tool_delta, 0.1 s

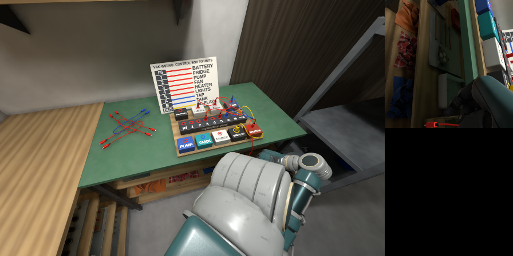R 340 601 284, 14 91 38, -93 0 36, 13, tips 15 27 124, 15 67 125, 7 43 74, -10 40 66, -21 39 60. Base. Head -54 49. Camera 1389, 0 76 65, 100 0 0

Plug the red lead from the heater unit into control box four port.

R503505524495485491501t500500500i500500500m500500500r500500499l500500500
